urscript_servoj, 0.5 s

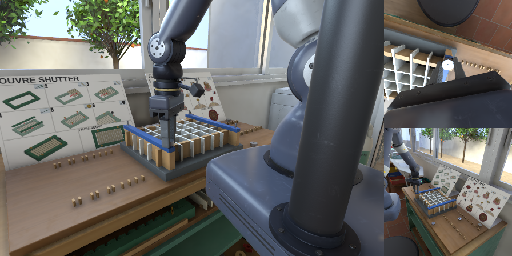R joints -37 30 115 0 35 168, 318 193 122, 0 0 -100, -75 66 0, 27. Torso joints 513. Base. Camera -182 360 317, 87 -40 -29, -42 -91 2
servoj([-0.6404, 0.5206, 2.0151, 0.0038, 0.6080, 2.9288])
rq_move(193)
set_torso([0.513])
set_base([0.000, 0.000, 0.0000])

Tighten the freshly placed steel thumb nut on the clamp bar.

servoj([-0.6430, 0.5179, 2.0130, 0.0021, 0.6133, 2.9188])
rq_move(158)
